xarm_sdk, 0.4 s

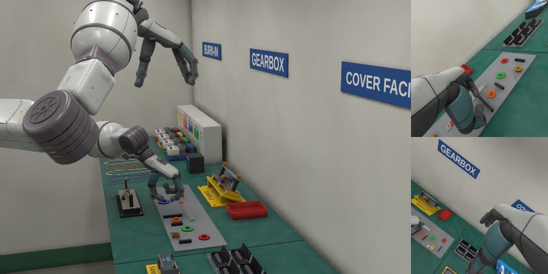R 631 -289 538, 0 0 -100, 100 0 0, 119, tips 21 -14 152, 30 130 154, 6 130 155. L 710 46 65, 0 -5 -100, -87 50 -3, 10, tips 24 -37 134, 26 -80 136, 9 -54 93. Base. Camera 266 -1655 691, 32 92 -22, 94 -34 -2
right.set_servo_cartesian([630.5, -289.4, 538.0, 180.0, 0.0, 89.9])
right.set_gripper_position(850)
right.move_thumb(21.3, -13.6, 151.9)
right.move_index(30.0, 129.6, 153.6)
right.move_middle(5.7, 130.3, 154.5)
left.set_servo_cartesian([709.7, 45.7, 65.1, -178.3, -2.4, -120.1])
left.set_gripper_position(71)
left.move_thumb(24.1, -36.7, 133.5)
left.move_index(26.1, -79.8, 135.7)
left.move_middle(8.6, -54.3, 92.7)
base.move(0.0, 0.0, 0.0)

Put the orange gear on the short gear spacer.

right.set_servo_cartesian([630.2, -289.4, 538.2, 180.0, -0.1, 90.0])
left.set_servo_cartesian([729.4, -3.5, 59.0, -177.9, -1.9, -118.4])
left.move_thumb(24.2, -36.2, 133.5)
left.move_middle(8.6, -54.5, 92.4)
base.move(0.0, 0.1, 0.0)
